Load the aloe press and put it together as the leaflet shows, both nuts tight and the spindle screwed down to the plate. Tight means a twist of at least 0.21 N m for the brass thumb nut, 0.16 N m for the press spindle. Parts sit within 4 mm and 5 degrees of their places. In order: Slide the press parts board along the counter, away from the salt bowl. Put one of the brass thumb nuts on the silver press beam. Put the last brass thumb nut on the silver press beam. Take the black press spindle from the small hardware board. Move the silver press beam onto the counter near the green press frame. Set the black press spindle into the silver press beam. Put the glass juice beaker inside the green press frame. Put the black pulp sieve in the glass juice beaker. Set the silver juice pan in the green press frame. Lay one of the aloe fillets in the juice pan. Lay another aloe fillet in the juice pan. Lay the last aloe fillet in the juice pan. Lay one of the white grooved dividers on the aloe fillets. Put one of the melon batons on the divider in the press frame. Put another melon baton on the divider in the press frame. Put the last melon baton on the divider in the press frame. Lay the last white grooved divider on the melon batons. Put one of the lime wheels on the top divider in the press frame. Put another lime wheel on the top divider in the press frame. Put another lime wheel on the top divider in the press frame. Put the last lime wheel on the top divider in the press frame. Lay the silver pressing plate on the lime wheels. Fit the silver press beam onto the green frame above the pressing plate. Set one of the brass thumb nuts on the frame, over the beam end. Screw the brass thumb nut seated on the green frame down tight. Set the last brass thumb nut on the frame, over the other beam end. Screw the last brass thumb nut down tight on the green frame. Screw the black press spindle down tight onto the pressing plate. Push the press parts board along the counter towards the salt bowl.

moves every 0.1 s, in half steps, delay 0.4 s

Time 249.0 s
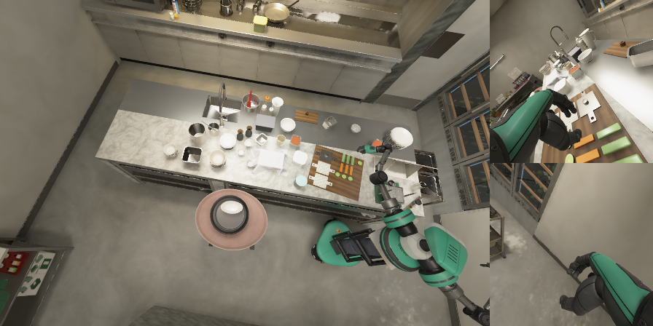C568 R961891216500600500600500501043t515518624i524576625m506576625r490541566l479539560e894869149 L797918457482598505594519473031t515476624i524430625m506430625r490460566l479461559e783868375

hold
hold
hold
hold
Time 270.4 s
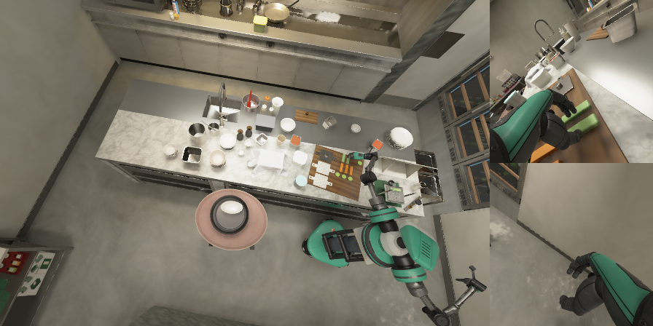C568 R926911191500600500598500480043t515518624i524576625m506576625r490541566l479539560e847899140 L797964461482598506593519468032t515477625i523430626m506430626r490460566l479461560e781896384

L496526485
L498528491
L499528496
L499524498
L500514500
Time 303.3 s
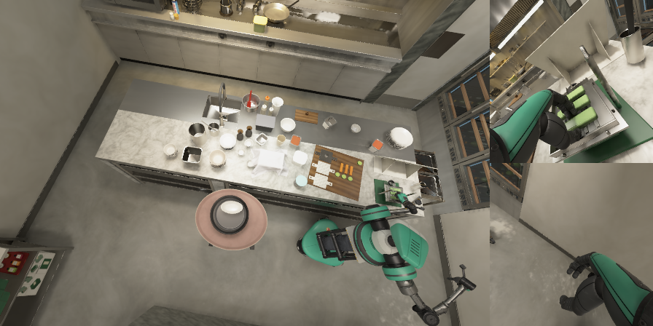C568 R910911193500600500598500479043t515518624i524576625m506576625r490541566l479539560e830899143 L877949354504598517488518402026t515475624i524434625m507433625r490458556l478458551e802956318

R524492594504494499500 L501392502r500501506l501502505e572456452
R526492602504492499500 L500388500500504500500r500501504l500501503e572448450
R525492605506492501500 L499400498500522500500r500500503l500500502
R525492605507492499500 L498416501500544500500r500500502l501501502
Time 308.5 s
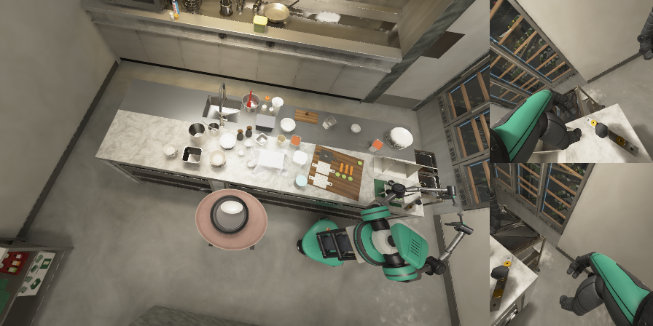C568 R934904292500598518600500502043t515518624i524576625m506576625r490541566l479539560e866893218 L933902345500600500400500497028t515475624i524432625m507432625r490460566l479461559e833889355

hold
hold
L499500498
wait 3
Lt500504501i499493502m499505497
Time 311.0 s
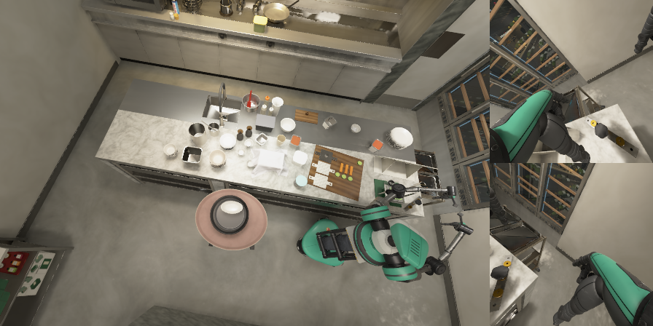C568 R934904292500598518600500502070t515489623i516605624m506543579r490541566l479539560e866893218 L933902344500600500400500497073t515513623i516394624m506456574r490460566l479461559e833890355

B495504520
B491507535
R494496505500498500500 B488509548
B485511560
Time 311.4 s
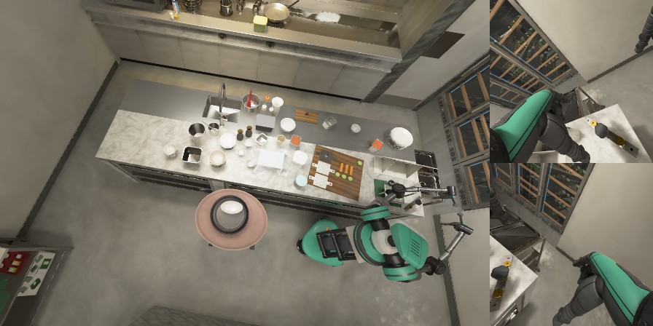C568 R934904292500598518600500502071t515488623i516604624m506543574r490541566l479539560e866893218 L933902344500600500400500497073t515513623i516394624m506456574r490460566l479461559e833890355

B483512569
B481513576
B480514580
B480515581
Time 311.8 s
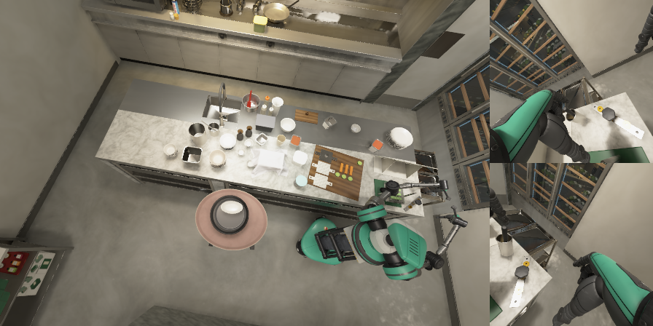C568 R926904310497598519599500514071t515488623i516604624m506543574r490541566l479539560e865893227 L919902362500600500401500486073t515513623i516394624m506456574r490460566l479461559e821890361

B480514579
B481513575
B483512568
L501498496 B485511559
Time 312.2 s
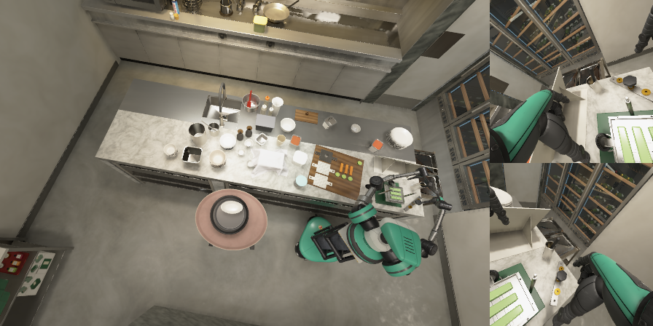C568 R903904344493598517594500534071t515488623i516604624m506543574r490541566l479539560e862893249 L885902393500600500406500466073t515513623i516394624m506456574r490460566l479461559e791890371

B488509547
B492506534
B496503519
B498502510
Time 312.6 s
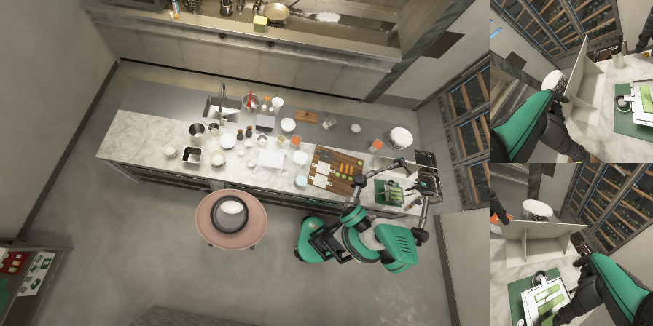C568 R874904370490598516585500553071t515488623i516604624m506543574r490541566l479539560e853893270 L847902415500600500415500448073t515513623i516394624m506456574r490460566l479461559e759890374

B499504512
B498508525
B496512540
B495516552
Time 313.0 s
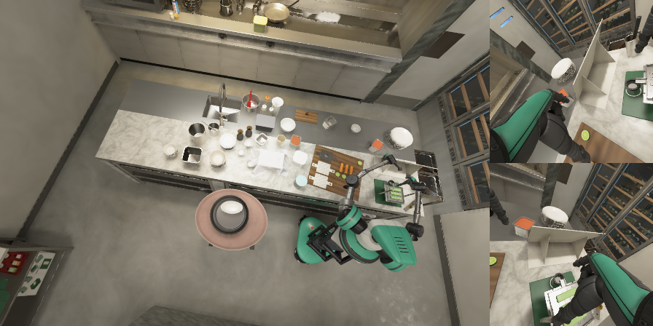C568 R861904380489598515580500560071t515488623i516604624m506543574r490541566l479539560e848893280 L830902422501600500420500441073t515513623i516394624m506456574r490460566l479461559e743890373

B494519563
B493521572
B491522578
B491523580
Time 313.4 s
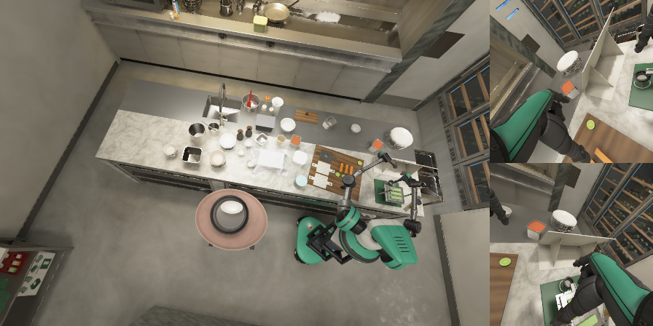C568 R850904389487598514575500566071t515488623i516604624m506543574r490541566l479539560e844893287 L815902429500600500425500434073t515513623i516394624m506456574r490460566l479461559e733890374

B491523581
B492523578
B493521573
B494519565
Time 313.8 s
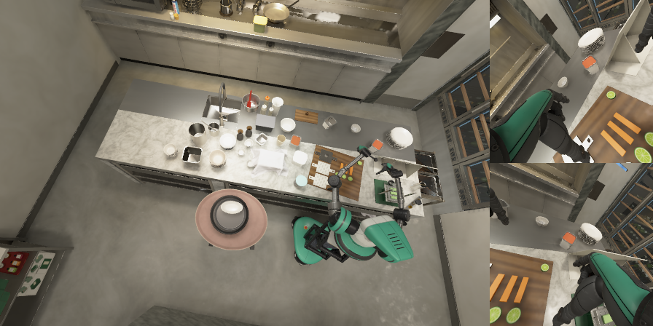C568 R813904410485598511560500580071t515488623i516604624m506543574r490541566l479539560e830893307 L771902442500600500439500420073t515513623i516394624m506456574r490460566l479461559e705890371

B495516555
B496512541
B497508527
B498504513
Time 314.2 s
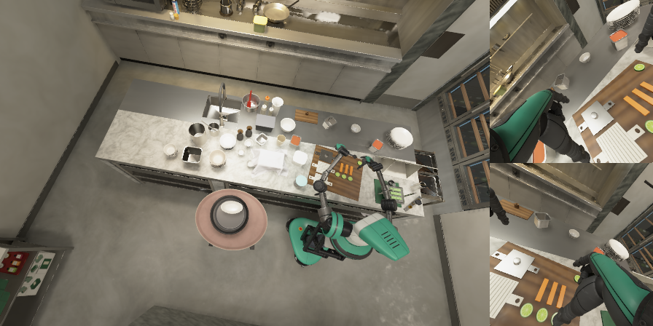C568 R772904423483598508542500591071t515488623i516604624m506543574r490541566l479539560e810893326 L724902445500600500458500409073t515513623i516394624m506456574r490460566l479461559e674890362

hold
R504500500
hold
hold
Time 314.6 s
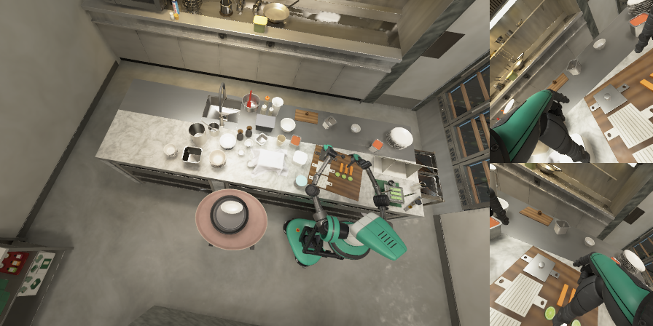C568 R751904426483598506532500595071t515488623i516604624m506543574r490541566l479539560e796893335 L701902443500600500467500405073t515513623i516394624m506456574r490460566l479461559e657890354

hold
hold
hold
hold
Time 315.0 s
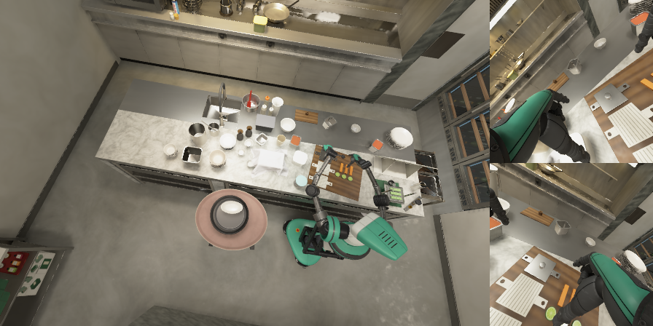C568 R751904426482598506532500595071t515488623i516604624m506543574r490541566l479539560e796893336 L701902443500600500468500405073t515513623i516394624m506456574r490460566l479461559e656890353

E499500
E486500
E460500
E426500
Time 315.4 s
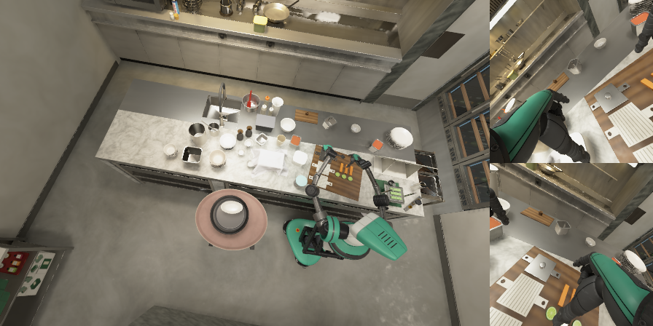C568 R751904426482598506532500595071t515488623i516604624m506543574r490541566l479539560e796893336 L701902443500600500468500405073t515513623i516394624m506456574r490460566l479461559e656890353

E392500
E365500
E349500
E345500
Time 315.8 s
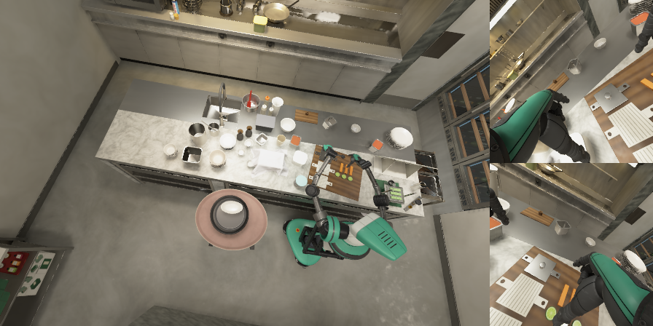C568 R751904426482598506532500595071t515488623i516604624m506543574r490541566l479539560e796893336 L701902443500600500467500405073t515513623i516394624m506456574r490460566l479461559e656890353

E355500
E377500
E410500
hold
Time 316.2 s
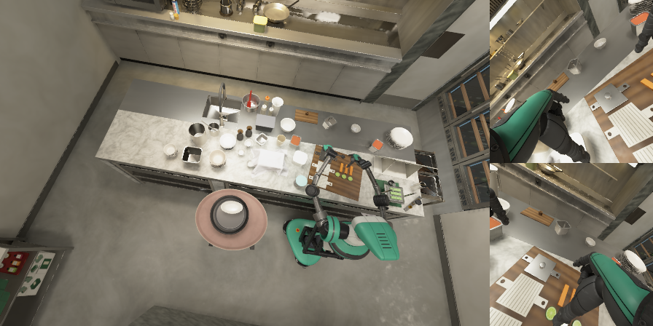C568 R751904426482598506532500595071t515488623i516604624m506543574r490541566l479539560e796893336 L701902443500600500467500405073t515513623i516394624m506456574r490460566l479461559e656890353

hold
hold
hold
hold
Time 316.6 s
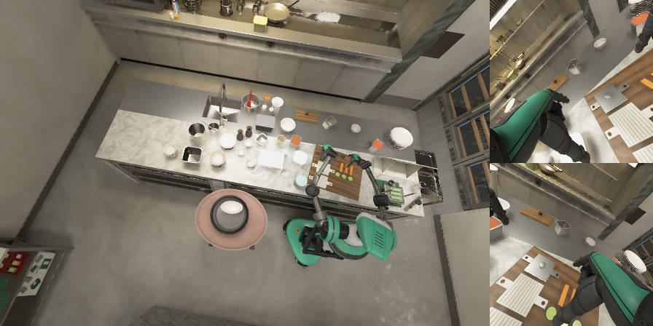C568 R751904426482598506532500595071t515488623i516604624m506543574r490541566l479539560e796893336 L701902443500600500468500405073t515513623i516394624m506456574r490460566l479461559e656890353

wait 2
R500516500t500504501i499496501 L500516500t500491501i499504501
R500536500t500509501i499491501 L500538500t500485502i499509502
R500562500t500512501i500488500 L500564500t500486499i500513501
R500578500t500512499i500493499 L498580501t500488494i500514496
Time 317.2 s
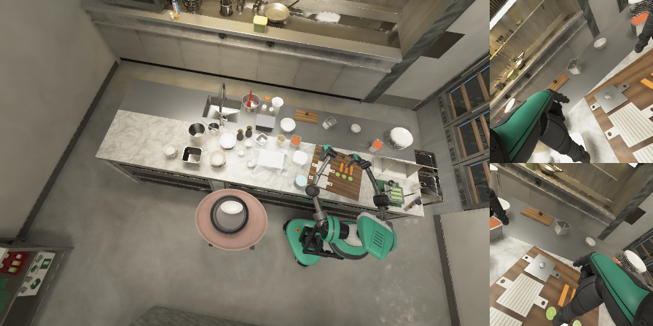C568 R751904426482598506532500595071t515488623i516604624m506543574r490541566l479539560e796893336 L701902443500600500468500405073t515513623i516394624m506456574r490460566l479461559e656890353

R500594500t500511494i500496497 L498596501t500488487i500511492
R498602501t500512487i500494489 L500604500t501489485i501511485
R499606498t501511484i501489482 L499608498t500496491i501510486
R499606498t500505491i501490485e510546483 L499608498t500496494i500503492
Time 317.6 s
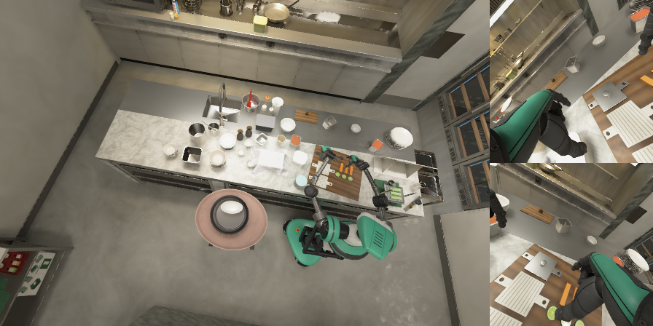C568 R751912426482598506532500595053t515499624i515591627m506543574r490541566l479539560e797897335 L701911443500600500467500405051t515497624i515407625m506456574r490460566l479461559e655894353

R500604500t500504494i500497492 L500608500t499500499i499498500
R500604500t500502500i500500501 L500606500500502500500t500496498i500502499m500500499r500500499
R500604500t501509498i501494499m500500498r500500498l500501498 L500606500t500499499i500502499m500501500r500500501
R500600500501502502500t499500500i500499499m500501500r500499500l500501500 L500602500t500499500i500502500m500501500r500499500e502534489
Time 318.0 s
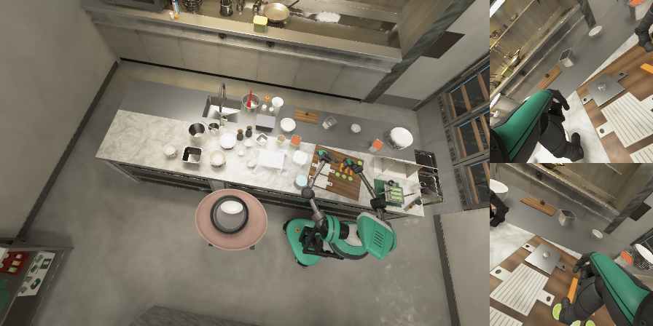C568 R751930426482598506532500595034t516513612i516581615m506543574r490541566l479539560e799908332 L701929443500600500468500405031t516485609i516422610m506456574r490460566l479461559e652904350

R500588500t500506498i501493497m500500499r500500499l500500499 L500594500t501500500i500501500m500500501r500500501e503528490
R499578498t500497499i500502500m500500501r500500501l500500501 L497582500
R499558498m500500501r500500501 L500560497i500500499
R499542498l500500501 L500542497
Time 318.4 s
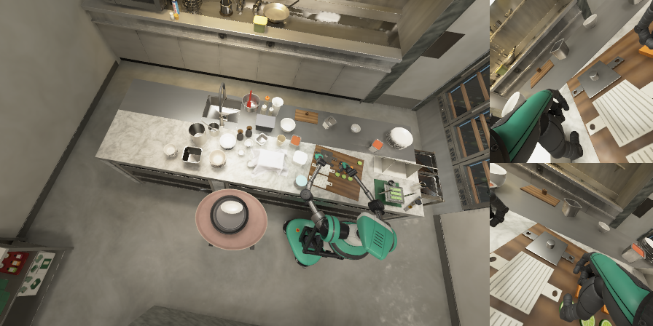C568 R751954426482598506532500595024t516520607i516574608m506543573r490541565l479539558e799917329 L701953443500600500467500406028t516483607i516423608m506457574r490460566l479461559e652913348

R500520500 L500522500
L500508500
hold
hold
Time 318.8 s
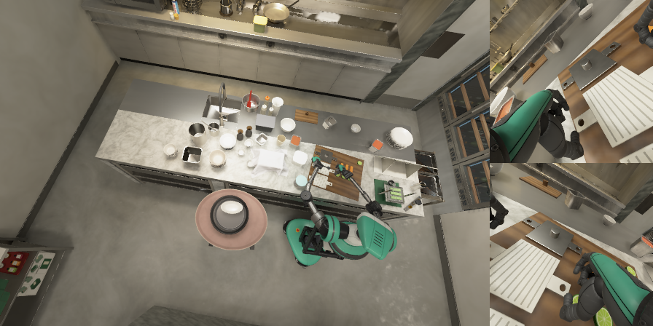C568 R750968426482598506533500594026t516518606i517575607m506543574r490540566l478539559e797923327 L701968443500600500467500406027t517482607i516424608m506456575r490460567l479461559e653918346

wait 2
R502512499 L497514500
R503524498 L494530502499500498500
R503532498499500498500 L496538501
R502530499 L498532501
R502528499 L500520500
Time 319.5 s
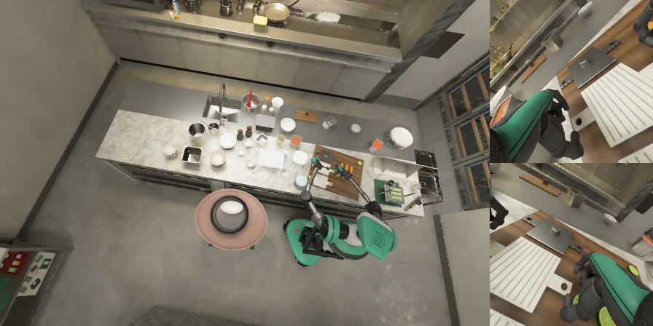C568 R750970426482598506533500594027t516518606i516576607m506544574r490540566l478539560e797924326 L701970443500600500467500406028t517482607i516423608m506456575r490460567l479461559e653919346

R500524497
hold
hold
R500502500
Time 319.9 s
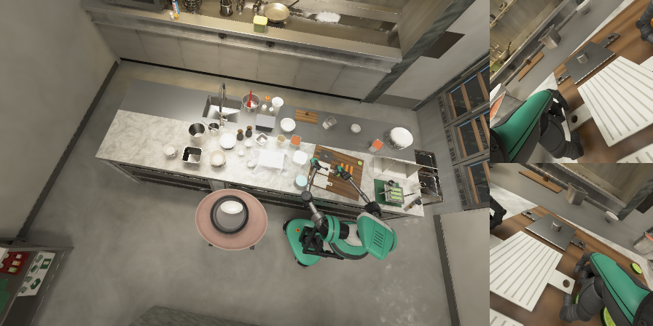C568 R751975426482598506533500594027t516518606i516576607m506544574r490540566l478539560e796925326 L700976444500600499467500406028t517482607i516423608m506456575r490460567l479461559e655921345

Rt500505500i500495500 Lt500495500i500505500
hold
Ri500495500 Li500505500
Ri501495500 Li500505500
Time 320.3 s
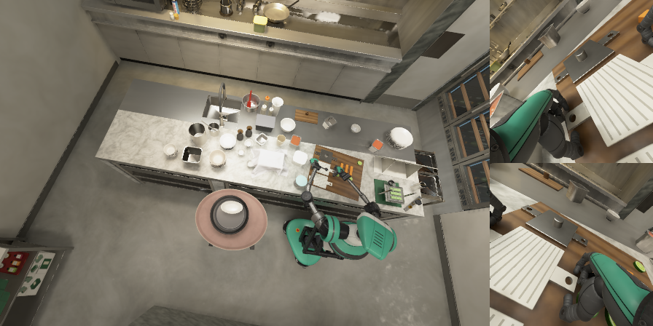C568 R751978426483598506533500594027t516518606i516576607m506544574r490540566l478539560e795926325 L700977444500600500467500406028t517482607i516423608m506456575r490460567l479461559e655921345

Rt501502500 Lt500499500i500505500
Ri501496500 Lt500499500i500505500
R500500500t501504500 Lt500504500i501505500
Rt500503499i500497499 Lt500494498i501506497m500500498r500500498
